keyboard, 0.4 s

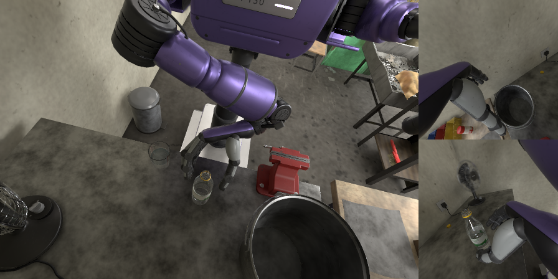R 69 684 284, -23 64 -74, -96 -1 29, 98, tips 26 20 218, 37 144 220, 7 144 220, -22 145 213, -48 148 191. L 315 208 89, 0 100 0, 21 0 98, 168, tips 26 19 216, 37 -182 218, 7 -183 219, -22 -184 213, -49 -181 180. Camera 773, 10 83 54, 99 -12 0

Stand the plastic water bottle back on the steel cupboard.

R> d16 r10 w52 x1
